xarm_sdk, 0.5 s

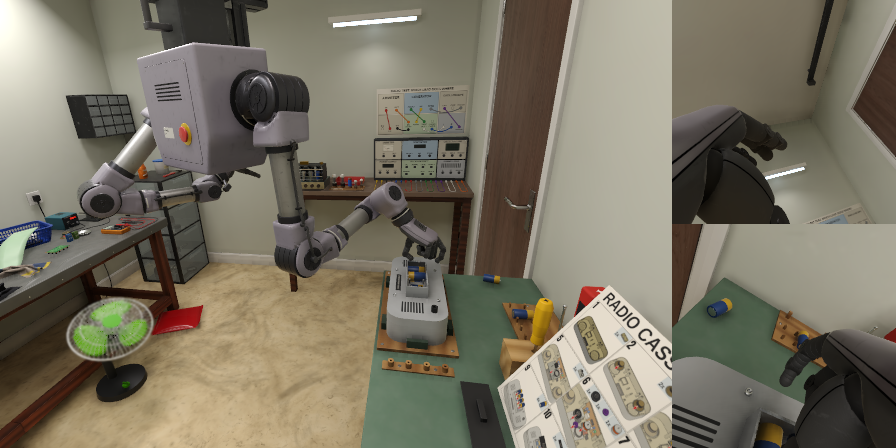R 395 -386 127, 3 0 -100, 35 -94 1, 39, tips 15 10 115, 24 85 118, 5 43 69, -11 40 63, -27 39 55. L 311 270 381, 98 -14 -16, -17 -4 -98, 96, tips 15 12 123, 26 -105 124, 5 -106 125, -16 -106 122, -40 -102 103. Base. Camera -431 -802 590, 69 63 -35, 67 -74 -4
right.set_servo_cartesian([394.5, -386.3, 126.6, 179.3, -1.8, 20.3])
right.set_gripper_position(346)
right.move_thumb(15.4, 9.7, 114.6)
right.move_index(24.2, 84.9, 118.0)
right.move_middle(5.0, 42.7, 69.4)
right.move_ring(-11.4, 40.3, 62.6)
right.move_little(-27.3, 38.6, 54.8)
left.set_servo_cartesian([310.8, 269.9, 381.2, -99.5, -3.9, -97.5])
left.set_gripper_position(850)
left.move_thumb(15.0, 12.0, 123.1)
left.move_index(25.9, -105.5, 124.4)
left.move_middle(5.0, -106.2, 125.3)
left.move_ring(-16.1, -106.4, 121.7)
left.move_little(-39.7, -102.0, 103.2)
base.move(0.0, 0.0, 0.0)

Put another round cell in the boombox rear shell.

right.set_servo_cartesian([495.7, -455.0, 128.8, 181.0, -16.2, 12.8])
right.set_gripper_position(332)
right.move_thumb(15.7, 10.6, 115.4)
right.move_index(24.2, 82.8, 116.5)
right.move_middle(5.0, 43.4, 73.8)
right.move_ring(-11.5, 39.8, 65.2)
right.move_little(-27.3, 37.6, 58.9)
left.set_servo_cartesian([311.2, 269.7, 381.3, -99.5, -3.8, -97.5])
left.move_index(25.9, -105.4, 124.4)
base.move(-0.1, -0.1, 0.0)
